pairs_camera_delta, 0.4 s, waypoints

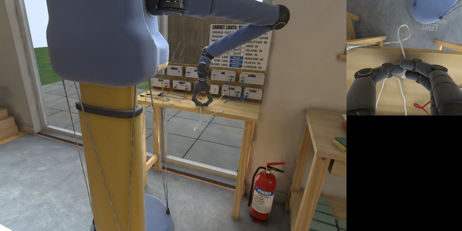R 194 -67 1562, 2 89 45, -91 -16 37, 0, tips 0 -12 160, 15 -1 157, -15 13 162. Camera 1377, 1 -93 -37

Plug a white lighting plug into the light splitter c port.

position x=+0 y=+0 z=+0 rotation rx=+0.0 ry=+0.0 rz=+0.1 thumb thumb_x=+0 thumb_y=+15 thumb_z=-10 index index_x=+0 index_y=-6 index_z=-4 middle middle_x=+0 middle_y=-16 middle_z=-9
